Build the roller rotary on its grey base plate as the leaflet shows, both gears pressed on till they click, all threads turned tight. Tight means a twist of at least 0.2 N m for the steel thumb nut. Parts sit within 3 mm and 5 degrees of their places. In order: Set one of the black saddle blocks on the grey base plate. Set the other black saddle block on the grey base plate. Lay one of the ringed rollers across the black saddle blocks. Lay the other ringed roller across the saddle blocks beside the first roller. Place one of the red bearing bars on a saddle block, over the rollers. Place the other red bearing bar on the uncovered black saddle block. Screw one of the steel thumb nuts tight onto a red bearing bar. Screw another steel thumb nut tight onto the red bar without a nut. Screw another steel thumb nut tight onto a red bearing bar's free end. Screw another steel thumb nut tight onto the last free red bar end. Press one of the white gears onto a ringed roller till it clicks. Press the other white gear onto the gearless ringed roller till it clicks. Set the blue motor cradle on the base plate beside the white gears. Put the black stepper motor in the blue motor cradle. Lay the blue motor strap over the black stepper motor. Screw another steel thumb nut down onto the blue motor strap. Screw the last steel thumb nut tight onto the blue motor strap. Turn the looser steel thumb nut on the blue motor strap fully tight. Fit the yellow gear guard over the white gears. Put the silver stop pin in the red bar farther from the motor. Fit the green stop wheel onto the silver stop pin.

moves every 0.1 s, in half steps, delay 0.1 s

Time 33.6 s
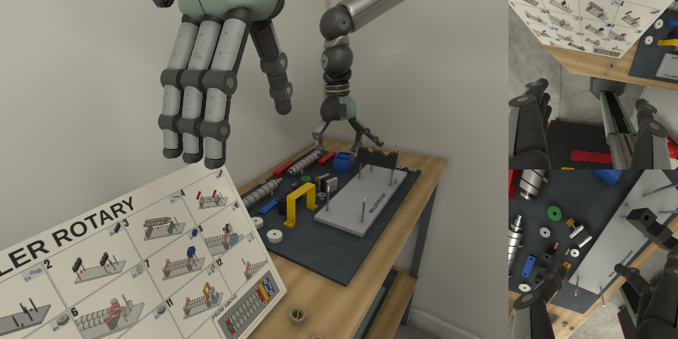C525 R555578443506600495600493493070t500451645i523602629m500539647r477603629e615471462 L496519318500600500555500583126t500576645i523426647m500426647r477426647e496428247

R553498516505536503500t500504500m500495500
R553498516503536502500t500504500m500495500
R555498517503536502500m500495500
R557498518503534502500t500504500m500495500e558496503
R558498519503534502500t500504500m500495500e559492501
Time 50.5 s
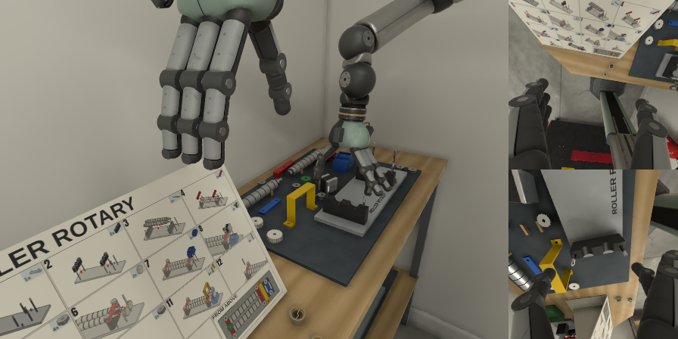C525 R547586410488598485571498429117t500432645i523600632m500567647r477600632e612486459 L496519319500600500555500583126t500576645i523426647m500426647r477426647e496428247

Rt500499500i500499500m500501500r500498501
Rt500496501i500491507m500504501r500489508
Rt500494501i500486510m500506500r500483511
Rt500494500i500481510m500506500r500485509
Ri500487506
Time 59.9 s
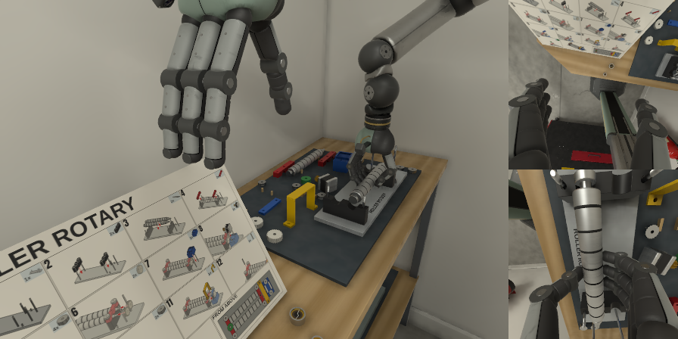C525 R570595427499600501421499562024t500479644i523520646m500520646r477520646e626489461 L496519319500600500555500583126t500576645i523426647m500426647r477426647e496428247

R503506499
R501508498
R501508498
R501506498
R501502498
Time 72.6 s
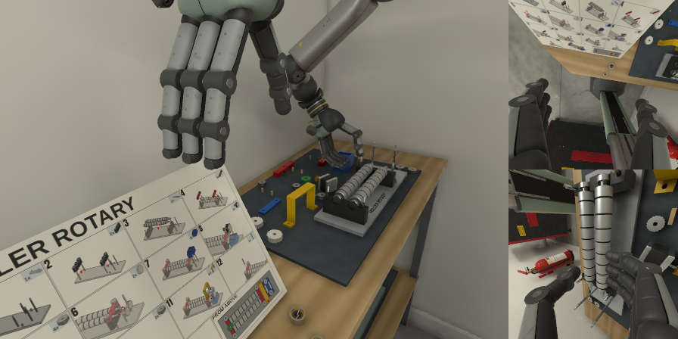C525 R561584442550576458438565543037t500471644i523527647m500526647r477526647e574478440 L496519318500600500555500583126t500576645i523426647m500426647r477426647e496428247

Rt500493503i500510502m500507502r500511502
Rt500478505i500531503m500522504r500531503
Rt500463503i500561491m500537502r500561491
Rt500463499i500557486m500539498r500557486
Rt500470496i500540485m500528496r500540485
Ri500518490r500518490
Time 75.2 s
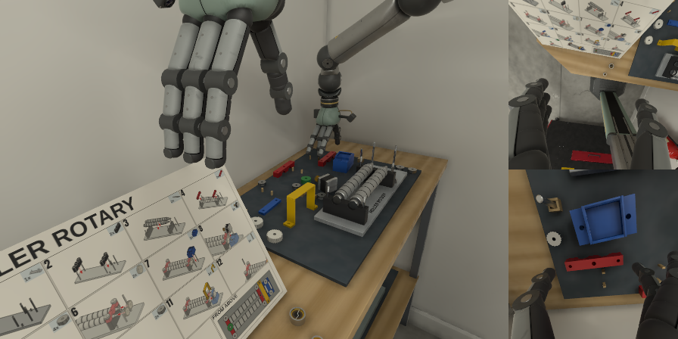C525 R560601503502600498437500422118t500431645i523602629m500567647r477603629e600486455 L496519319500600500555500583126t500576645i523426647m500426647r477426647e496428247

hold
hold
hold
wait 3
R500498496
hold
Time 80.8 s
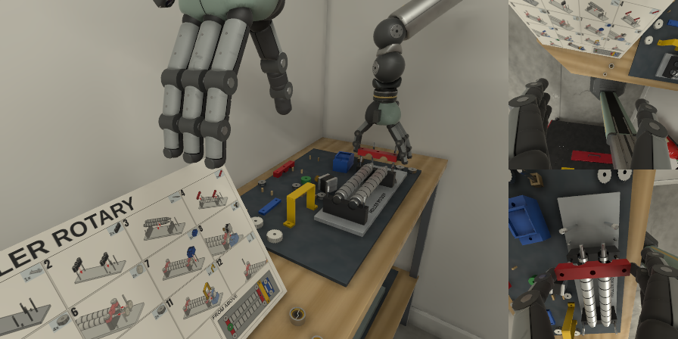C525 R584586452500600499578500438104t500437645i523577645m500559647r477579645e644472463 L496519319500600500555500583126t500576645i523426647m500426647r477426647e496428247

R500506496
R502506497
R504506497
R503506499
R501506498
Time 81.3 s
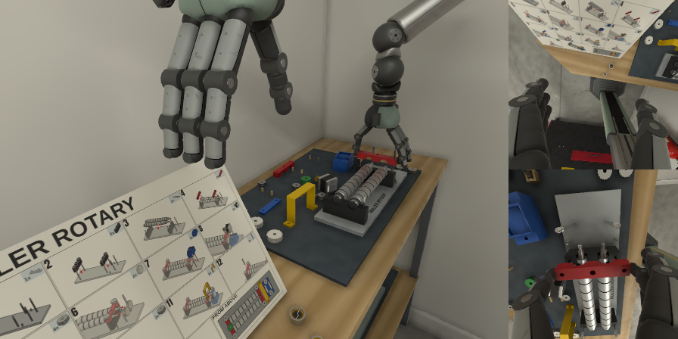C525 R584588451500600499578499438104t500437645i523577645m500559647r477579645e643473463 L496519319500600500555500583126t500576645i523426647m500426647r477426647e496428247

R499508497
R501510498
R501510498
R502510497
R501508498
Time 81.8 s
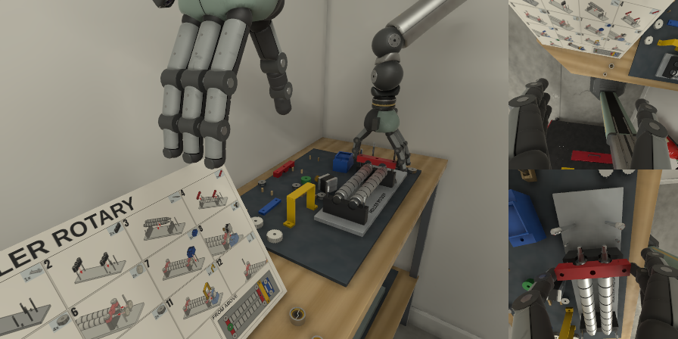C525 R583591451500600499578499438104t500437645i523577645m500559647r477579645e641474463 L496519319500600500555500583126t500576645i523426647m500426647r477426647e496428247

R501508498
R501510498
R501510498
R502510497
R502510497
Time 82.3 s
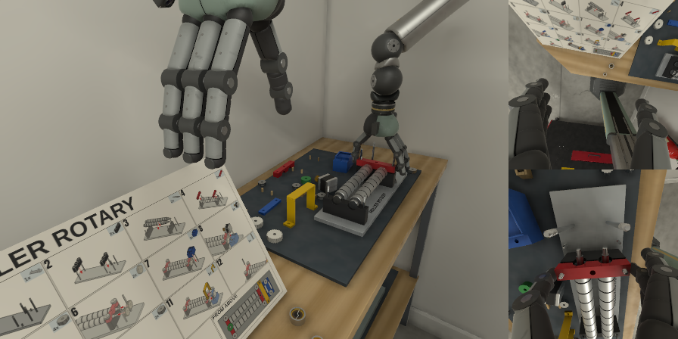C525 R583594451500600499578500438104t500437645i523577645m500559647r477579645e640475463 L496519319500600500555500583126t500576645i523426647m500426647r477426647e496428247

R501506498
hold
hold
hold
R503504499498498499500t500510501m500484501r500499500
R503502499t500503501m500495501r500499500
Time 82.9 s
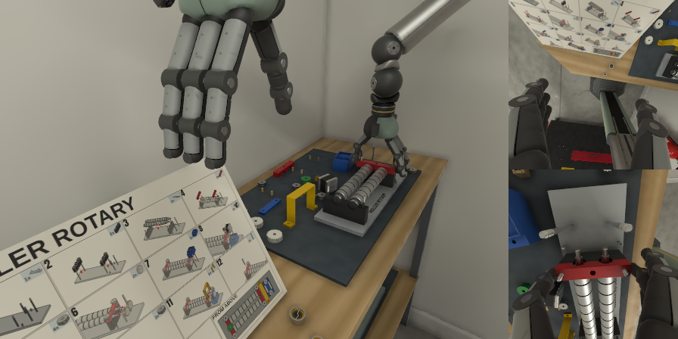C525 R583595451500600499578500438105t500438645i523577645m500560647r477579645e640476463 L496519319500600500555500583126t500576645i523426647m500426647r477426647e496428247

R503486499t500499500m500500501r500501500
R500468500500502500500m500501500r500501500
R485450506500506500500t500499500
R468444516502512501500
R433460534503530504500t500497501m500500501
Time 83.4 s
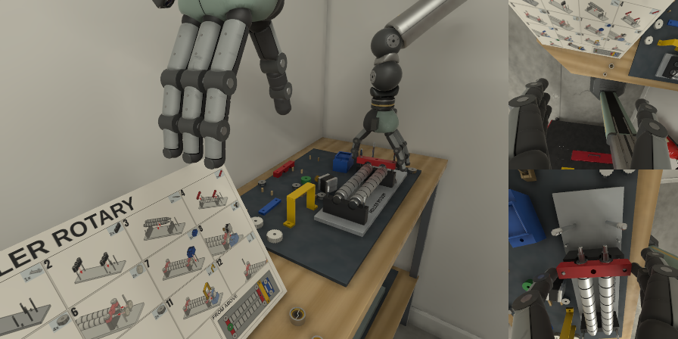C525 R583590452500600498578499437110t500436645i523577645m500564646r477579645e641474463 L496519319500600500555500583126t500576645i523426647m500426647r477426647e496428247

R406486546502548505500t500497500i500508496m500503501r500508496e425496504
R393498552503560506500t500497500i500514492m500504500r500513492
R394498555504566509500i500514492r500517489
R400498552503570511500t500498500i500513492m500501500r500515489
R405498548501572510500i500510493m500501500r500511491
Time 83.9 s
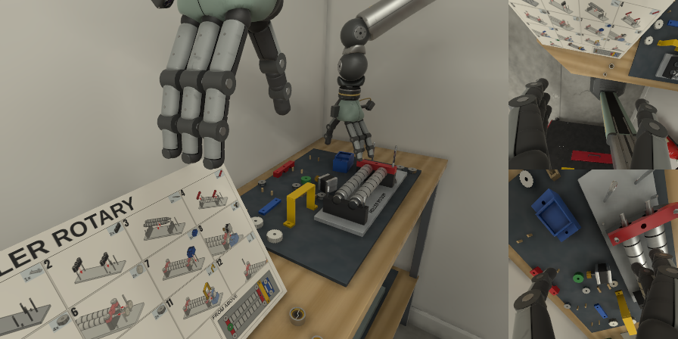C525 R559585465495600502543504410116t500433645i523588639m500566647r477590639e625474463 L495520319500600500555500583126t500576645i523426647m500426647r477426647e496428247

R407500547500570512500t500499500i500509494r500507494
R407506547500568512500i500507494r500504497
R404520549499570513500i500505496
R407538547499566513500r500501499e404544458
R429560536498558512500
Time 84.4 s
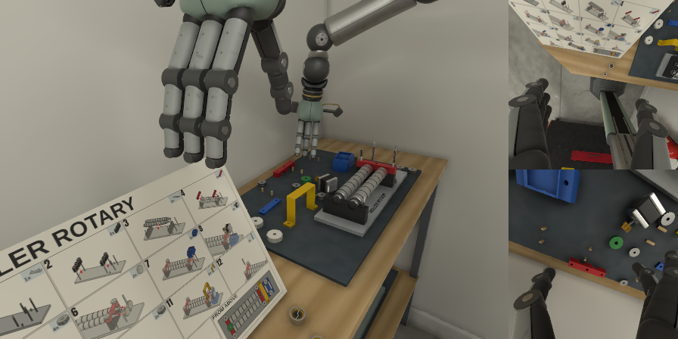C525 R532587479488599507478504403119t500431645i523601630m500567647r477602629e605481458 L496519319500600500555500583126t500576645i523426647m500426647r477426647e496428247

R449574526499548511500
R473566515501534507500
R484544507502520505500
R495520504503508504500
R500504500501502503500
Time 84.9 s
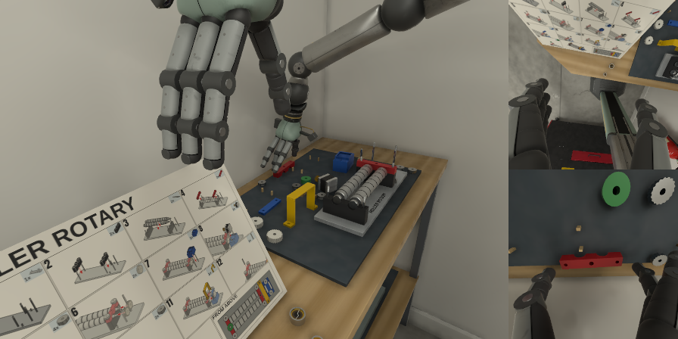C525 R519603486484598511442499419119t500431645i523603629m500567647r477602629e587495446 L496519319500600500555500583126t500576645i523426647m500426647r477426647e496428247

R503500499
hold
hold
R503508499
R504520500
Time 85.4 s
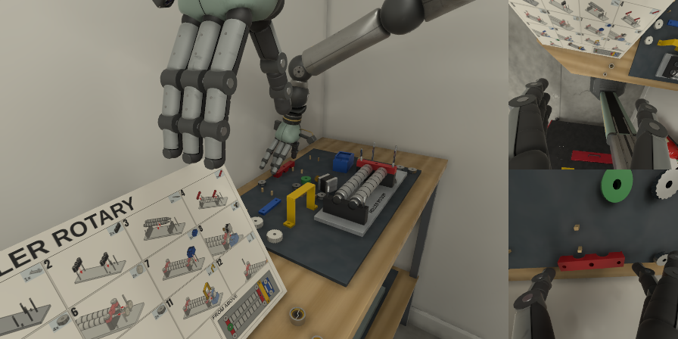C525 R518604486483598511441499419119t500431645i523603629m500567647r477602629e587496445 L496519319500600500555500583126t500576645i523426647m500426647r477426647e496428247

R504522500503500499500
R504518500t500501500m500499500
R504510500t500504500m500496500
R504502497
Rt500504500m500496500
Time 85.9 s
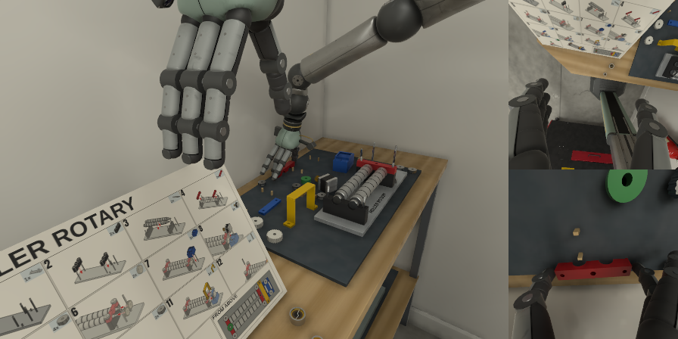C525 R518609487483598512441500419116t500432645i523603629m500566647r477602629e583500441 L496519318500600500555500583126t500576645i523426647m500426647r477426647e496428247

Rm500496500
Rt500502500m500496500
Rt500502500
Rt500501500m500497501
Rt500506502i500496503m500488502r500498502
Rt500512502i500494505m500480502r500496504
R504494497t500514502i500494505m500479501r500494505
R504484497t500515502i500494505m500478501r500494505
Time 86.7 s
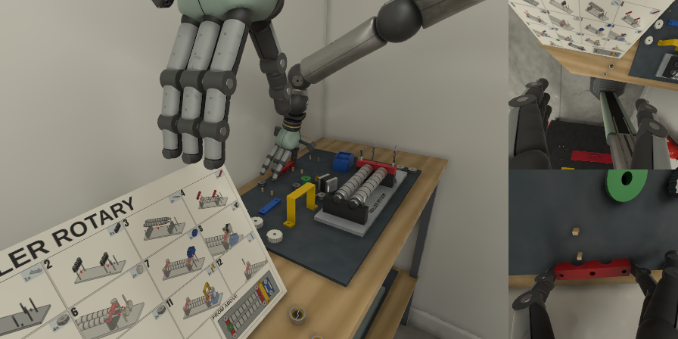C525 R518609487483598512441500419106t500436646i523600632m500559647r477601630e583500441 L496519318500600500555500583126t500576645i523426647m500426647r477426647e496428247

R505470496i500494505r500494505
R509448489500492500500i500493505r500493505
R513430480499482497500i500493504r500493505
R519414462497470496500i500494504r500493504
R525410443498458495500i500494504r500493504
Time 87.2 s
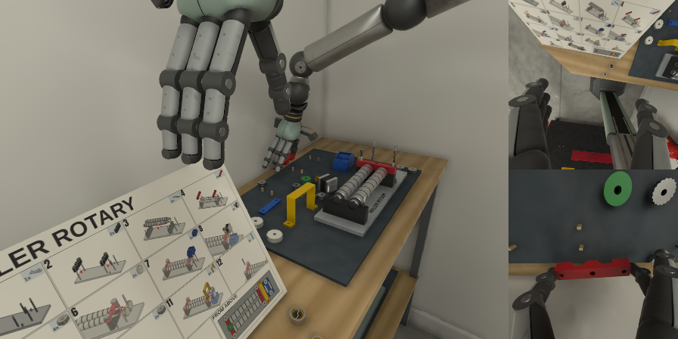C525 R519597484483598511448500414105t500437646i523589640m500559647r477590638e594489452 L496519319500600500555500583126t500576645i523426647m500426647r477426647e496428247

R532420426498450495500i500493504r500493504e546438537
R535438412498446495500i500496502r500493504
R540462403497440496500r500493504
R544480396497438496500i500498501
R546492393497436498500
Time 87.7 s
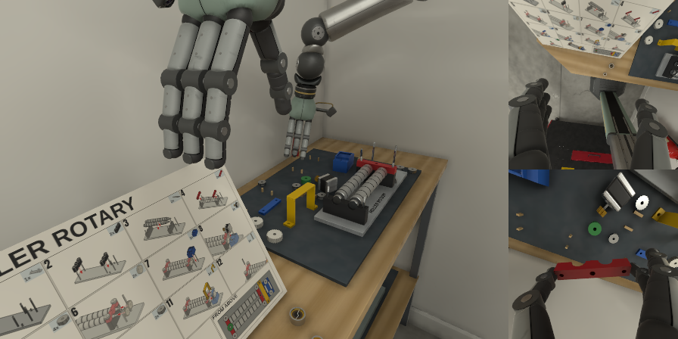C525 R529581462484599502496501400104t500437646i523583643m500559647r477580644e608477460 L496519318500600500555500583126t500576645i523426647m500426647r477426647e496428247

R544496392496434500500
R544498392496436500500
R543500394497440501500
R545502395496444503500e502496501
R546504393495446504500
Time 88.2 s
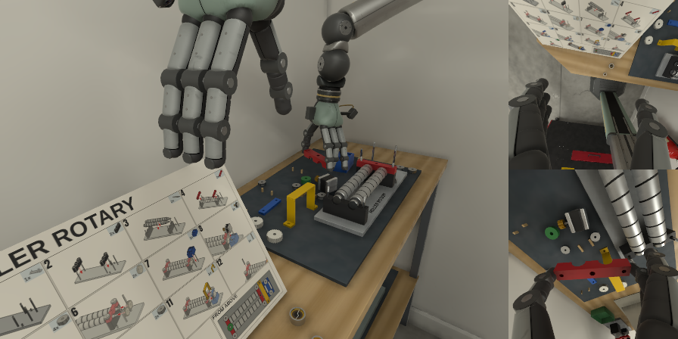C525 R540580433486599491552499414105t500437646i523581644m500559647r477579645e613476461 L496519319500600500555500583126t500576645i523426647m500426647r477426647e496428247

R540508399495454504500
R537514413498464503500
R527516439498476503500
R516516463497486501500
R507510483
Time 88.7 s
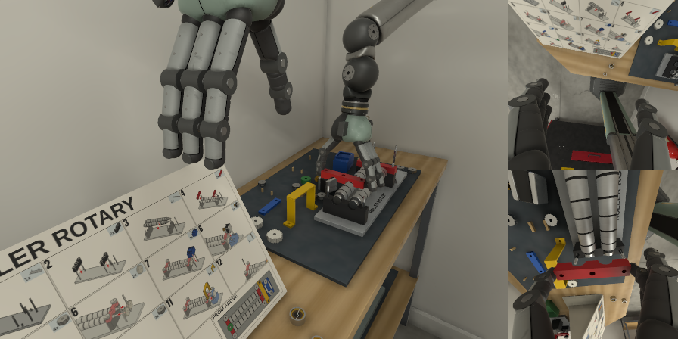C525 R549584411487598484578500437105t500437646i523581644m500559647r477579645e611479460 L496519318500600500555500583126t500576645i523426647m500426647r477426647e496428247

R503502495
R502498501499500502500
hold
R503498499
hold
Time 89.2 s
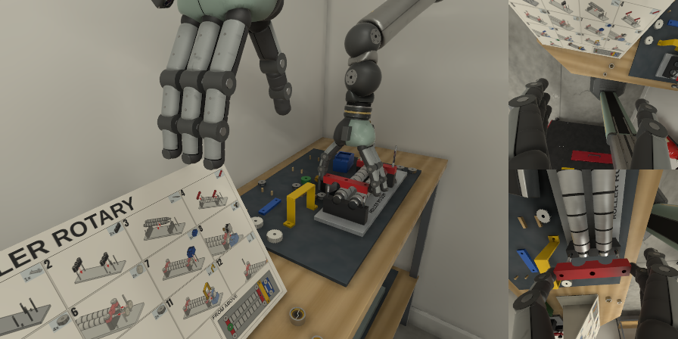C525 R550585410487598483579500438105t500437646i523581644m500559647r477579645e612480460 L496519319500600500555500583126t500576645i523426647m500426647r477426647e496428247

R502504497501500498500
R502508497
R501510494503500499500
R502508497
R503506499
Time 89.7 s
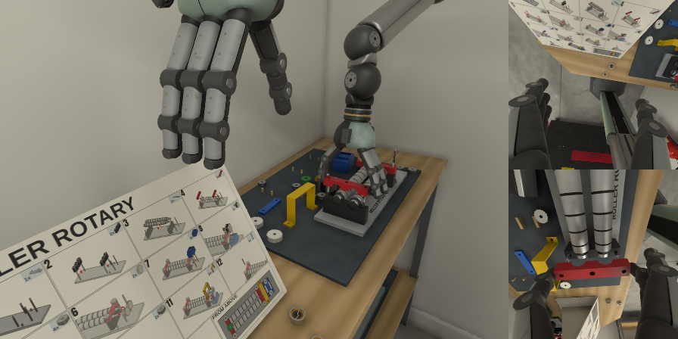C525 R550586409488598484579499438105t500437646i523581644m500559647r477579645e610481460 L496519319500600500555500583126t500576645i523426647m500426647r477426647e496428247

R502504501500500500500
R503504499
R503508499
R501510498
R501510498
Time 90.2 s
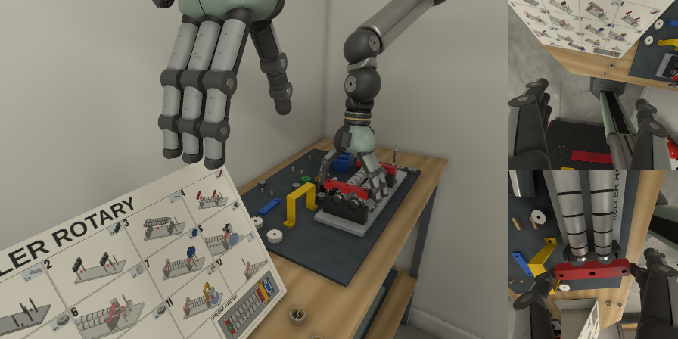C525 R550589409488598484579499438105t500437646i523581644m500559647r477579645e610482459 L496519319500600500555500583126t500576645i523426647m500426647r477426647e496428247

R503510499
R503510499
R503510499
R503510499
R503510499
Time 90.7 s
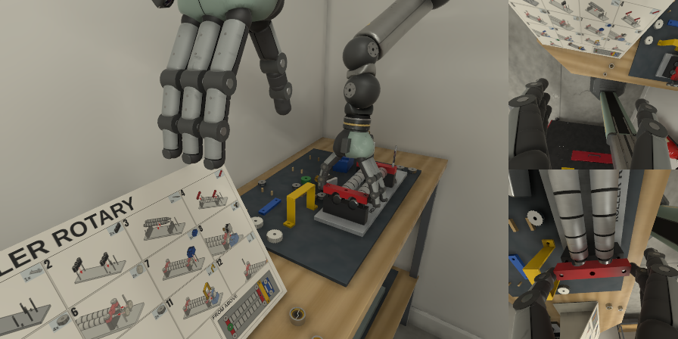C525 R550592409488598484579499438105t500437646i523581644m500559647r477579645e609484459 L496519318500600500555500583126t500576645i523426647m500426647r477426647e496428247

R501510498
R503510499
R503510499
R503508499
R503504499
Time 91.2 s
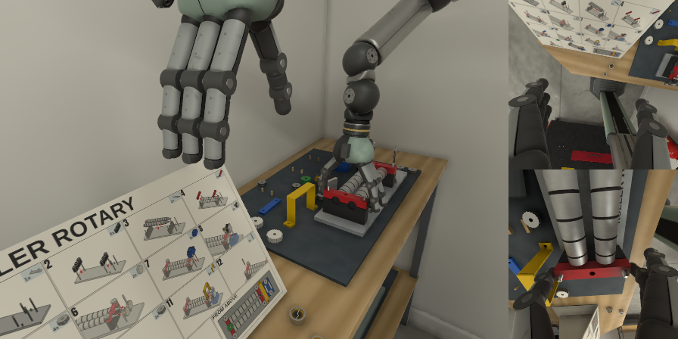C525 R550595409488598484579499438105t500437646i523581644m500559647r477579645e609485458 L496519319500600500555500583126t500576645i523426647m500426647r477426647e496428247

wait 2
R502504501t500507501m500489501
R502502501t500501500m500500501
R502488501t500499500m500500501
R503470506498502499500m500500501
R510460531497516496500t500499500m500499500e519468511
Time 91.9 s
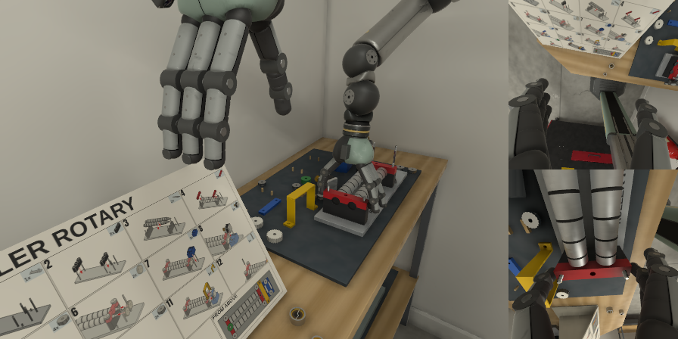C525 R550595409488598484579499438108t500436645i523581644m500561647r477579645e609485459 L496519318500600500555500583126t500576645i523426647m500426647r477426647e496428247

R520460562498534492500t500499500i500521485m500499500r500524484
R527472584499552490500t500504501i500518488m500489501r500521487
R531484593497564489500t500504501i500512492m500491501r500513491
R529490592498570487500t500505501i500499501m500492501r500499500
R527494586498570487500t500497499i500505495m500504499r500505495
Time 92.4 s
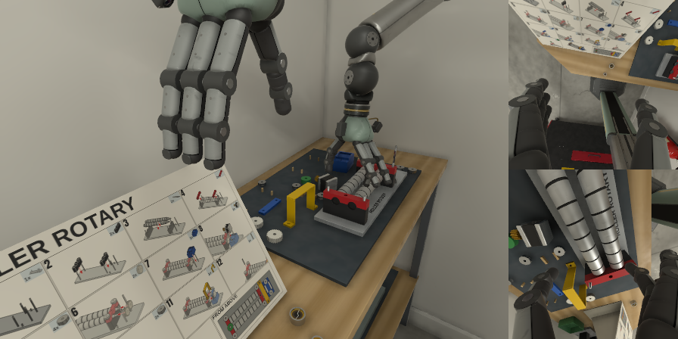C525 R555587425490598486552493415101t500437646i523597634m500555648r477597634e621479462 L496519318500600500555500583126t500576645i523426647m500426647r477426647e496428247

R524498580498570487500t500499499i500506495m500502499
R525498574497570489500t500503498m500498498
R523498570499568490500t500508499m500493499e520494502
R523498570500568488500t500510499m500490499e513494501
R521498569500570491500t500511500m500490500r500501500e509500500
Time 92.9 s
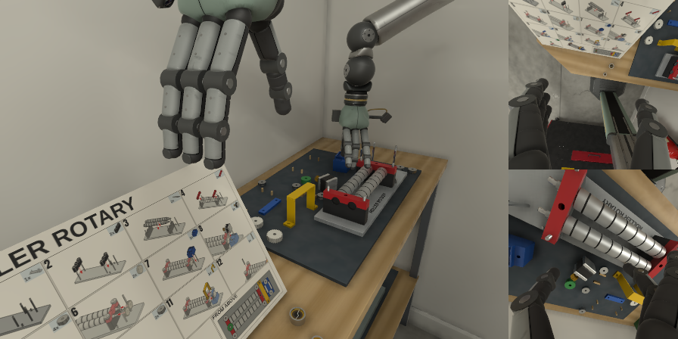C525 R561586447492599489487488402094t500440645i523602629m500552647r477602629e630478463 L496519319500600500555500583126t500576645i523426647m500426647r477426647e496428247

R523498570500572491500t500510500m500489500e509500500
R524500568500568491500t500508500m500488500
R523498570500568491500t500507500m500488500
R523498570502570492500t500508500m500488500
R523498570502570492500t500509500m500488500
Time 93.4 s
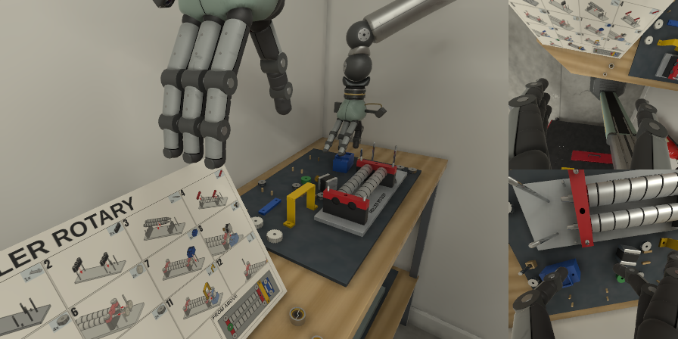C525 R568586469496600493425492435064t500453645i523602629m500535647r477603629e634478463 L496519319500600500555500583126t500576645i523426647m500426647r477426647e496428247

R524498573501570494500t500509500m500495500
R524500575503570495500t500510500m500495500
R525504578503570495500t500510500
R525506583503570495500t500512500
R527516586503570495500t500503500m500494499e465514497
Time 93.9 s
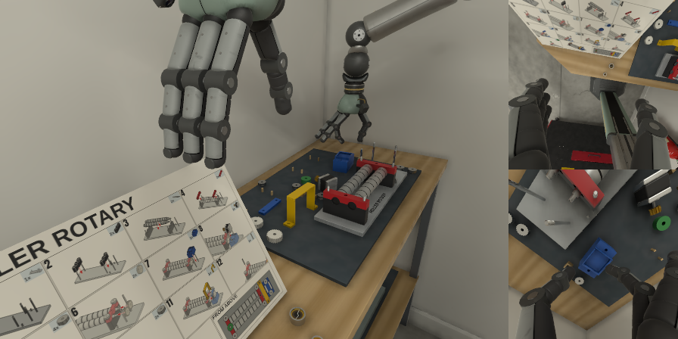C525 R573587488498600496401497489044t500464645i523602629m500526647r477603629e634480463 L496519319500600500555500583126t500576645i523426647m500426647r477426647e496428247

R529532587505568496500t500507498i500495504m500487496r500497503e449522497
R521552569505550496500t500502500i500501500m500501500r500499500e441538487
R515568543504528497500t500501500i500501499m500503501r500500499
R508564518503512499500t500503501m500507502r500502498
R504546505
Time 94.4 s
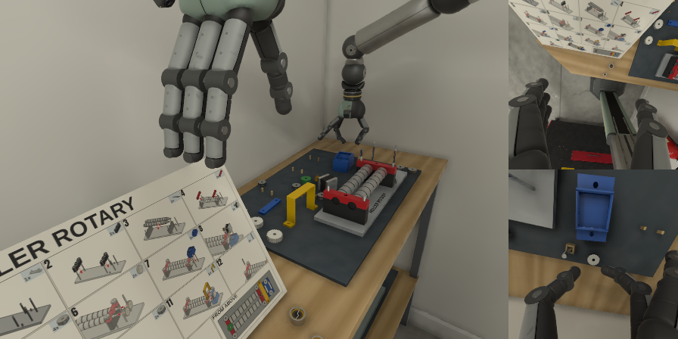C525 R579598508500600498408501539032t500471645i523602630m500521646r477601631e621488460 L496519319500600500555500583126t500576645i523426647m500426647r477426647e496428247

R502522497
Rt500501500
hold
R501498498
hold
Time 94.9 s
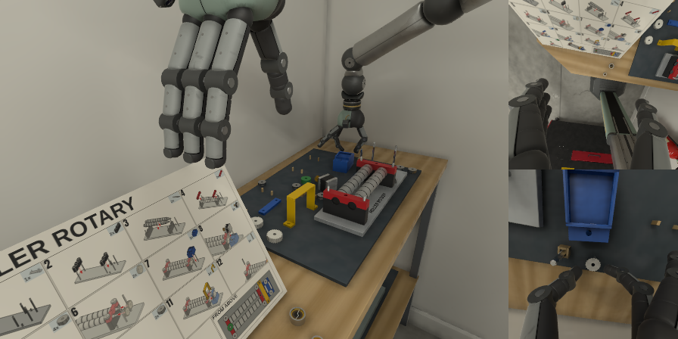C525 R580605508500600499408500540033t500474645i523603629m500524646r477603629e618492459 L496519319500600500555500583126t500576645i523426647m500426647r477426647e496428247

hold
hold
hold
R503496495
hold
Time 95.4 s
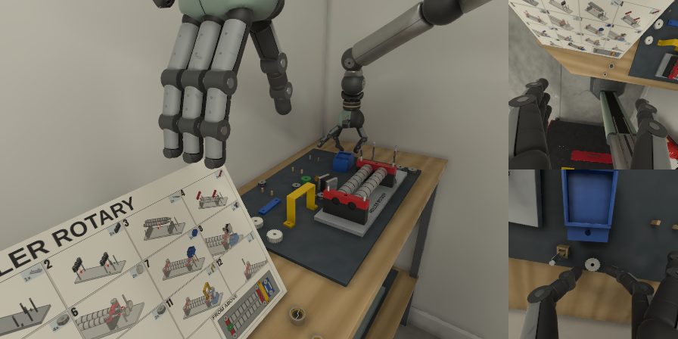C525 R579605508500600499408500540033t500474645i523603629m500524647r477603629e618493459 L496519319500600500555500583126t500576645i523426647m500426647r477426647e496428247

hold
hold
R500508496
R501516494502500501500
R503520495
R502516497t500502500m500498500
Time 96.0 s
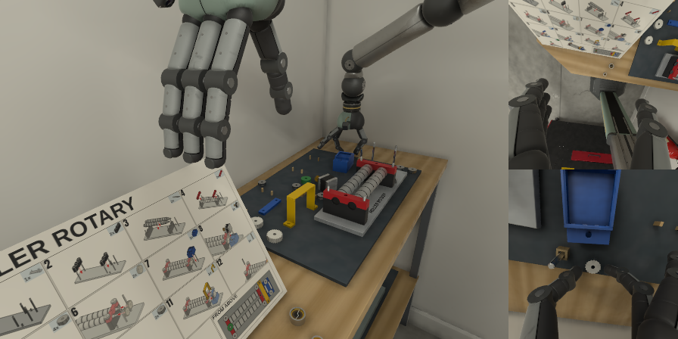C525 R579607508500600500408500540033t500474645i523603629m500524647r477603629e618494458 L496519319500600500555500583126t500576645i523426647m500426647r477426647e496428247

R500510496t500506500m500495500
hold
Rt500505500m500495500
Rm500498500
Rt500504498i500499501m500494498r500498501
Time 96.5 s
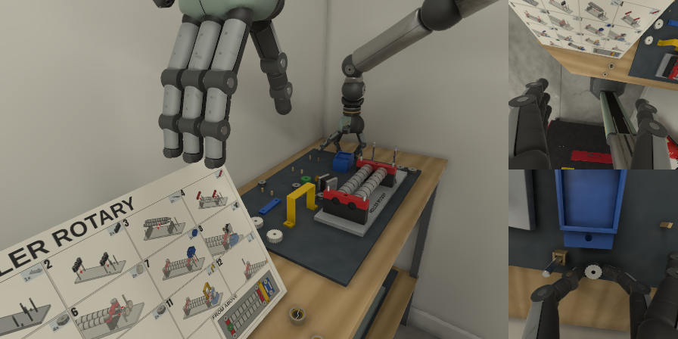C525 R579609508500600500408500540023t500479645i523603629m500519647r477603629e616496457 L496519319500600500555500583126t500576645i523426647m500426647r477426647e496428247

Rt500509497i500496504m500487495r500494505
Rt500513495i500494505m500481492r500494505
R501494498i500494505r500494505
R501482498i500494505r500494505
R502464497i500494505r500493505
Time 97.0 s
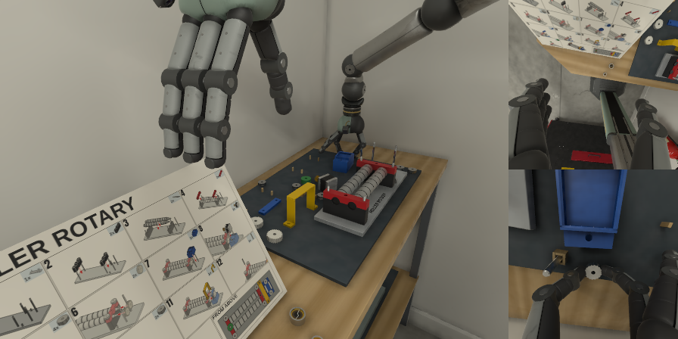C525 R579609508500600500408500540018t500481644i523597634m500517646r477597634e616496457 L496519319500600500555500583126t500576645i523426647m500426647r477426647e496428247

R501440489502490501500i500493505r500493504
R498420478501478503500r500493504
R497406460500460500500r500493504
R496402438500446500500i500495503r500493504e555436517
R491420413500436500500
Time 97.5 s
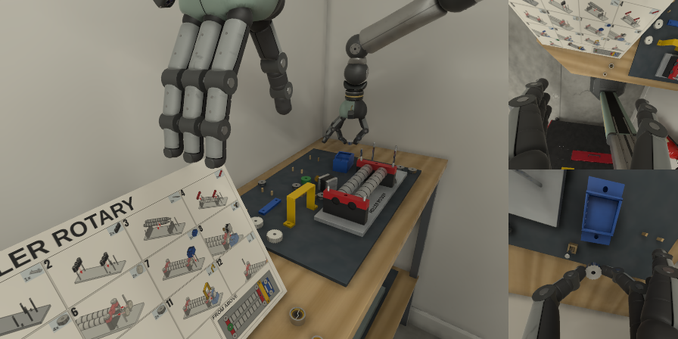C525 R579593504499600501403499524018t500481644i523589639m500517646r477587640e629484462 L496519319500600500555500583126t500576645i523426647m500426647r477426647e496428247

R491444392498432499500i500495503r500494503
R488472379498430499500i500496502r500495503
R486492378500434500500
R489504384500442500500
R490510394498452499500i500497501
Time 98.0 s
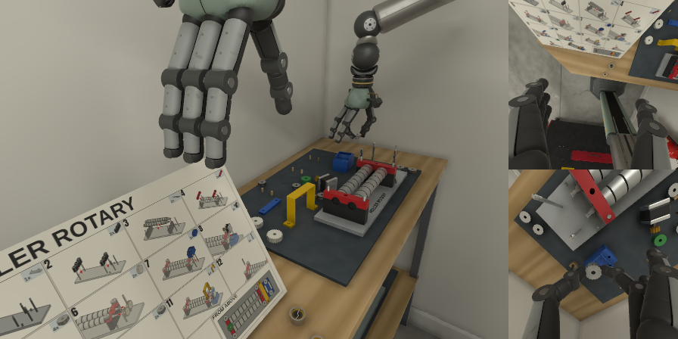C525 R576581473499600501409499458018t500481644i523583643m500517646r477579645e642476463 L496519319500600500555500583126t500576645i523426647m500426647r477426647e496428247

R494518425498470499500
R498522455500484500500
R499514481500494500500i500497501r500499500
R501504494
hold
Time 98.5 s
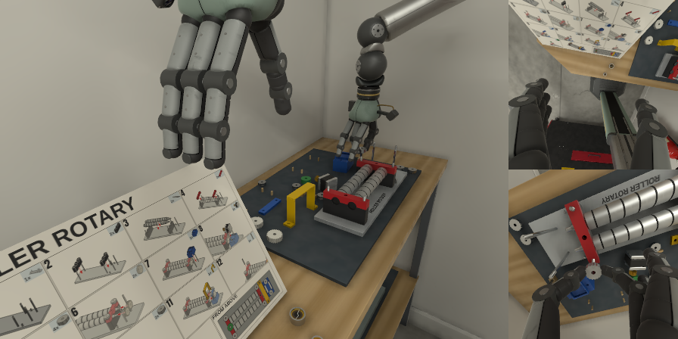C525 R574585459499600501419500441018t500481644i523579644m500517646r477578645e639478463 L496519319500600500555500583126t500576645i523426647m500426647r477426647e496428247

hold
hold
hold
R500498500
hold
hold
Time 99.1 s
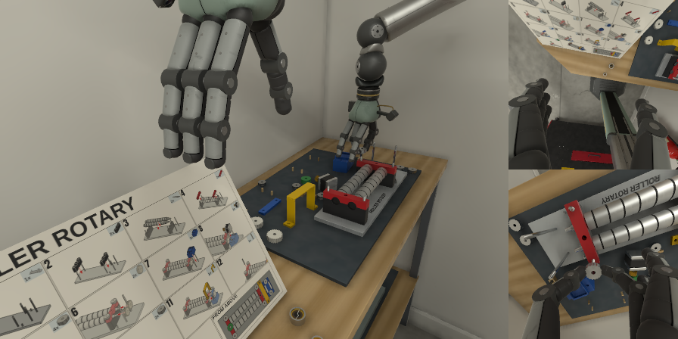C525 R574585459499600500419500441018t500481644i523578645m500517646r477577645e639478463 L496519319500600500555500583126t500576645i523426647m500426647r477426647e496428247

hold
R501500498500498500500
R502504497498498499500e490496501
R505508496497498498500
R502508497
R502506497
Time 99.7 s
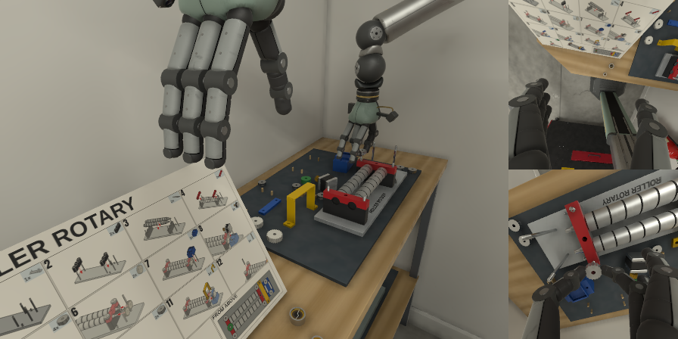C525 R575586459500600499420499440018t500481644i523578645m500517646r477577645e638478463 L496519319500600500555500583126t500576645i523426647m500426647r477426647e496428247

R501504498
R501504498
R501506498
R504508497
R504510497
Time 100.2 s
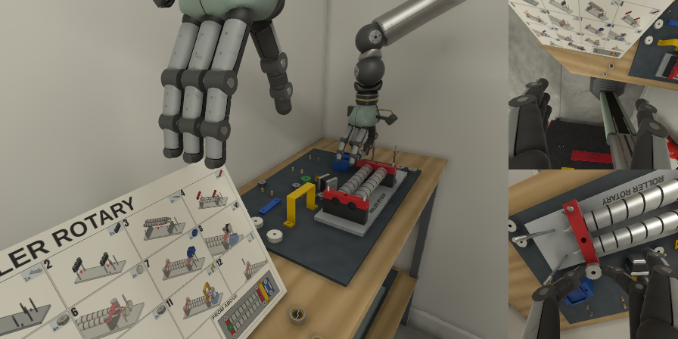C525 R575589459500600499420499440018t500481644i523578645m500517646r477577645e637479463 L496519319500600500555500583126t500576645i523426647m500426647r477426647e496428247

R501508498
R501504498
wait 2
Rt500506498m500491497
Rt500500499m500499500
Rt500499500m500501500
R502498497502500501500t500499500
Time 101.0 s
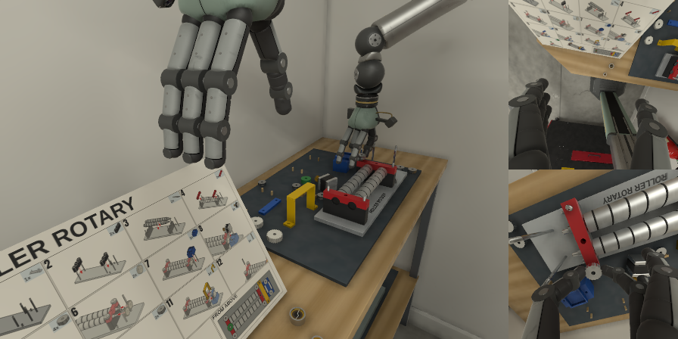C525 R575590459500600499420499440020t500480644i523578645m500518646r477577645e637480463 L496519319500600500555500583126t500576645i523426647m500426647r477426647e496428247

R512498491t500499500m500501500
R520496488t500499500
R514496503t500499500
R502498524
R489498540
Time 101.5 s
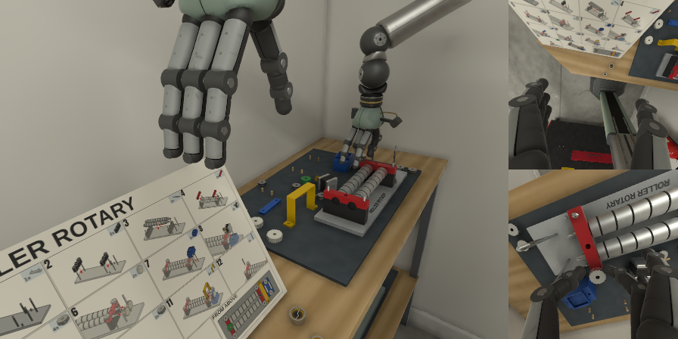C525 R577590459500600499420499440029t500479644i523578645m500525647r477577645e640479463 L496519318500600500555500583126t500576645i523426647m500426647r477426647e496428247

R478500543m500494498
R464500515m500490497
R457500478
R483496461502500501500t500499500i500512494m500499500r500512494
R517496457t500498500i500514492m500502501r500517491
